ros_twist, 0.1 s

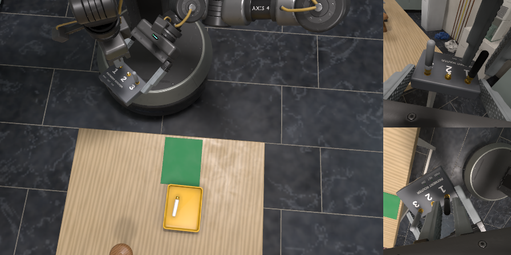R 459 42 184, 0 0 -100, -84 -54 0, 18. L 475 69 136, 71 -60 -38, -65 -76 0, 100. Camera 838 245 910, -30 -2 -95, -8 100 0

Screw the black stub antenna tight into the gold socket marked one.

right_twist: {linear: {x: -0.004, y: 0.002, z: 0.001}, angular: {x: 0.01, y: -0.04, z: 0.07}}
right_gripper: {position: 0.018}
left_twist: {linear: {x: 0.000, y: 0.000, z: 0.000}, angular: {x: 0.00, y: 0.00, z: 0.00}}
left_gripper: {position: 0.090}
